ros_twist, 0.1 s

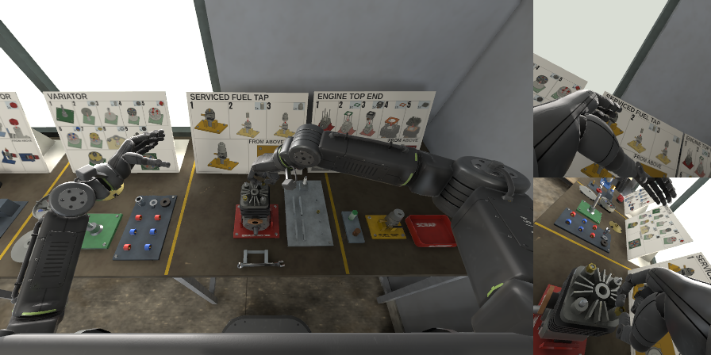R 478 8 184, 0 0 -100, 42 91 0, 0, tips 8 33 91, 21 48 92, 6 37 59, -8 34 53, -17 34 48. L 504 256 299, 38 -90 -22, -92 -35 -17, 81, tips 13 10 103, 18 -89 104, 3 -89 105, -11 -90 102, -24 -88 86. Base. Head 0 53. Camera 127 1 677, 60 0 -80, 0 -100 0

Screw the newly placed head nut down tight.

right_twist: {linear: {x: 0.000, y: 0.000, z: 0.000}, angular: {x: 0.00, y: 0.00, z: 0.00}}
right_gripper: {position: 0.000}
right_thumb: {thumb_x: 0.009, thumb_y: -0.003, thumb_z: -0.004}
right_index: {index_x: 0.000, index_y: 0.000, index_z: 0.000}
right_middle: {middle_x: 0.000, middle_y: 0.000, middle_z: 0.000}
right_ring: {ring_x: 0.000, ring_y: 0.000, ring_z: 0.000}
right_little: {little_x: 0.000, little_y: 0.000, little_z: 0.000}
left_twist: {linear: {x: 0.000, y: 0.000, z: 0.000}, angular: {x: 0.00, y: 0.00, z: 0.00}}
left_gripper: {position: 0.081}
left_thumb: {thumb_x: 0.000, thumb_y: 0.000, thumb_z: 0.000}
left_index: {index_x: 0.000, index_y: 0.000, index_z: 0.000}
left_middle: {middle_x: 0.000, middle_y: 0.000, middle_z: 0.000}
left_ring: {ring_x: 0.000, ring_y: 0.000, ring_z: 0.000}
left_little: {little_x: 0.000, little_y: 0.000, little_z: 0.000}
cmd_vel: {linear: {x: 0.000, y: 0.000}, angular: {z: 0.00}}
head: {pan: 0.00, tilt: 0.00}
